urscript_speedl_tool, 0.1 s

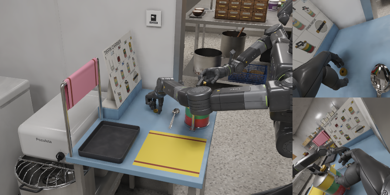R 316 655 1485, -40 21 -89, -91 0 41, 40, tips 15 20 124, 24 75 125, 6 74 125, -10 41 66, -21 39 59. L 53 803 1449, -1 100 3, 47 3 -88, 40, tips 15 -19 124, 23 -74 125, 6 -75 126, -10 -41 66, -22 -39 60. Base. Camera 1642, 0 45 89, 100 0 0

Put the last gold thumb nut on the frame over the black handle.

speedl(in_tool([0.000, 0.000, 0.000, 0.00, 0.00, 0.00]), a=5) # right
rq_move(149) # right
set_thumb([0.000, 0.000, 0.000]) # right
set_index([0.000, 0.000, 0.000]) # right
set_middle([0.000, 0.000, 0.000]) # right
set_ring([0.000, 0.000, 0.000]) # right
set_little([0.000, 0.000, 0.000]) # right
speedl(in_tool([0.002, -0.004, 0.015, 0.00, 0.00, 0.00]), a=5) # left
rq_move(147) # left
set_thumb([0.000, 0.000, 0.000]) # left
set_index([0.000, 0.000, 0.000]) # left
set_middle([0.000, 0.000, 0.000]) # left
set_ring([0.000, 0.000, 0.000]) # left
set_little([0.000, 0.000, 0.000]) # left
set_base([0.000, 0.000, 0.00])
